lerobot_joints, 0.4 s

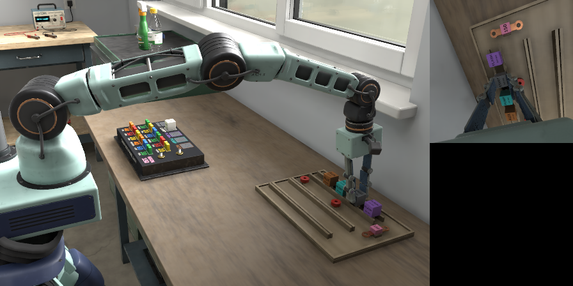R joints 19 72 20 40 -21 63 -95, 739 -153 59, 13 -2 -99, -99 1 -13, 29. Torso joints 370. Base. Camera -14 -897 645, 38 83 -41, 91 -42 0
{"j1.pos": 19.0, "j2.pos": 72.0, "j3.pos": 20.1, "j4.pos": 40.2, "j5.pos": -20.9, "j6.pos": 62.8, "j7.pos": -94.7, "grip.pos": 21, "t1.pos": 369.6, "forward.pos": 0.0, "left.pos": 0.0, "turn_left.pos": 0.0}

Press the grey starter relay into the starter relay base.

{"j1.pos": 19.1, "j2.pos": 68.6, "j3.pos": 20.3, "j4.pos": 41.1, "j5.pos": -20.4, "j6.pos": 65.2, "j7.pos": -94.5, "grip.pos": 0, "t1.pos": 369.6, "forward.pos": 0.0, "left.pos": 0.0, "turn_left.pos": 0.0}
